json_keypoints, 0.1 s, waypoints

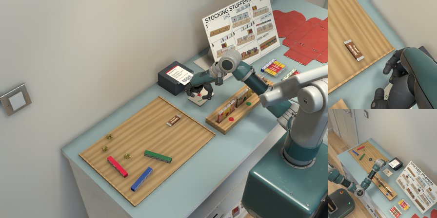R 559 -264 85, -5 7 -100, 90 44 -1, 17, tips 17 25 106, 17 70 108, 6 43 74, -9 40 66, -21 39 60. Base. Camera -89 588 1149, 48 -49 -73, -72 -69 -2
{"arm": {"points": [564.9, -273.2, 204.9, 542.3, -272.4, 85.6, 575.4, -256.3, 85.1], "thumb": [17.3, 24.5, 106.2], "index": [17.5, 69.5, 108.1], "middle": [6.3, 43.2, 74.0], "ring": [-9.5, 40.3, 66.4], "little": [-21.0, 38.6, 60.0]}, "base": [0.0, 0.0, 0.000]}

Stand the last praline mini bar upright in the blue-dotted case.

{"arm": {"points": [599.0, -223.8, 169.6, 577.4, -188.7, 55.4, 614.2, -185.9, 55.3], "thumb": [17.3, 24.6, 106.1], "index": [17.5, 68.8, 108.2], "middle": [6.3, 43.4, 73.5], "ring": [-9.5, 40.5, 66.4], "little": [-20.8, 38.6, 60.1]}, "base": [-0.1, -0.9, 0.000]}
